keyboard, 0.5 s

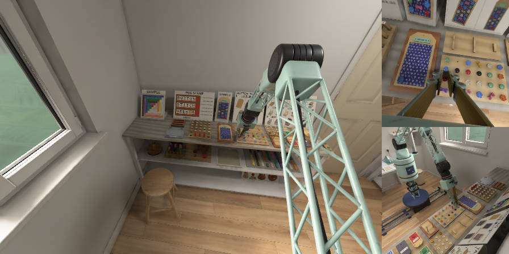R 408 773 950, 5 92 39, 99 0 -14, 17. Base. Camera 821, 0 59 81, 100 0 0

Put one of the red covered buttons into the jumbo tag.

> a53 r16 s6 x4
